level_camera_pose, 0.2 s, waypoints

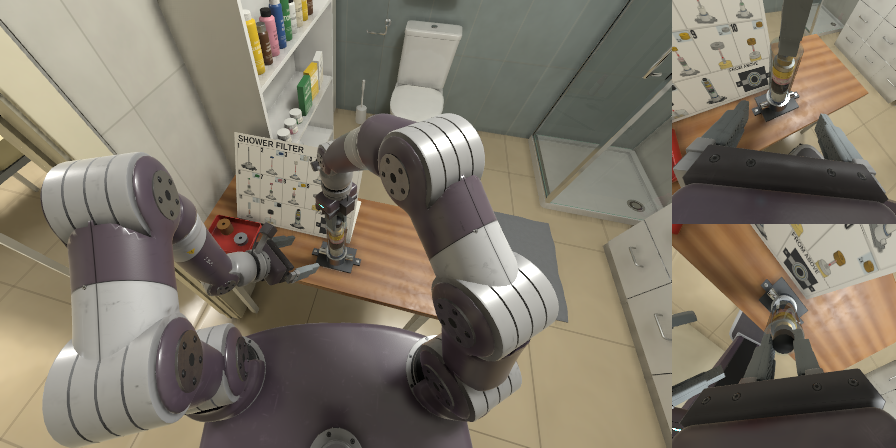R 2 599 413, 0 100 -1, 71 0 70, 29. L -90 621 324, 60 61 51, 64 0 -77, 94. Base. Head 0 56. Camera 816, 0 83 56, 100 0 0
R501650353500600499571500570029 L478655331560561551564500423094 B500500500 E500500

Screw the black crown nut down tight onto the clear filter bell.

R501650353500600500569500573041 L478655331560561551565500424094
